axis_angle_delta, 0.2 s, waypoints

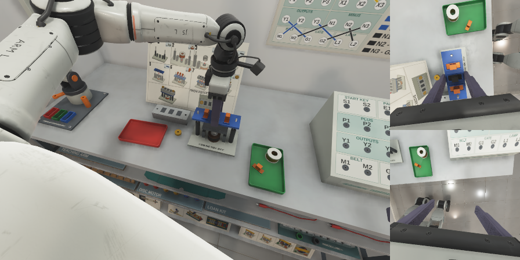R 350 -267 254, 0 0 -100, 0 -100 0, 128. L 529 174 132, 0 0 -100, -97 -23 0, 57. Base. Head 29 49. Camera 138 38 532, 57 32 -76, 49 -87 0

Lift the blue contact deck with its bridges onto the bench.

left position: -0.2 -0.1 2.7; rotation: 0.07 0.98 -0.18 0.1; gripper: 4.7
base: 0.0 0.0 0.0
head: -0.1 0.0
